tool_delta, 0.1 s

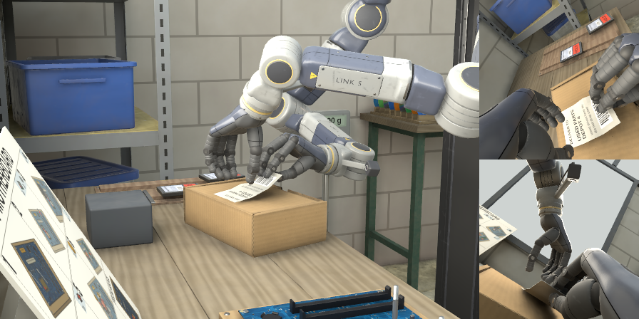R 53 255 1165, -75 47 -46, -40 -88 -24, 0, tips 15 39 124, 21 50 125, 4 51 125, -12 47 121, -27 49 109. L -1 242 1105, -1 100 2, 68 2 -73, 35, tips 15 -22 124, 21 -72 125, 4 -72 125, -12 -72 122, -28 -75 109. Base. Camera 1186, 0 19 98, 100 1 0

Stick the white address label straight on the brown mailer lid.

R500489501500500500500t500508497i499495497m500497499r500500500l500501500 L501489504500500500499t500500500i500500500m500500500r500500500l500499500 B500500500
